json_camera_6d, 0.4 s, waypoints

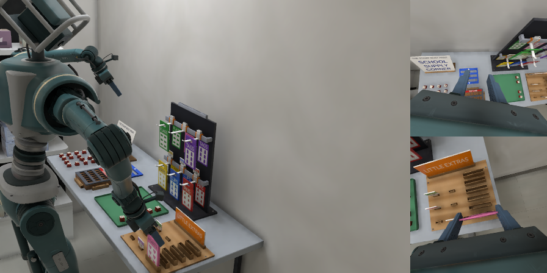R -166 324 1300, 35 74 57, 57 32 -76, 74. L -401 -204 1831, 48 74 47, 34 34 -88, 40. Base. Camera 866, 7 -94 -34
{"right": {"position": [-0.166, 0.324, 1.300], "rotation": [0.744, -0.592, 0.310, 0.569, 0.319, -0.758], "gripper": 0.074}, "left": {"position": [-0.401, -0.204, 1.831], "rotation": [0.807, -0.584, 0.087, 0.338, 0.336, -0.879], "gripper": 0.040}, "base": [0.000, 0.000, 0.000]}

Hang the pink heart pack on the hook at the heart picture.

{"right": {"position": [-0.153, 0.284, 1.296], "rotation": [0.744, -0.588, 0.318, 0.574, 0.318, -0.755], "gripper": 0.071}, "left": {"position": [-0.401, -0.205, 1.832], "rotation": [0.807, -0.584, 0.086, 0.338, 0.336, -0.879], "gripper": 0.040}, "base": [0.001, 0.000, 0.000]}
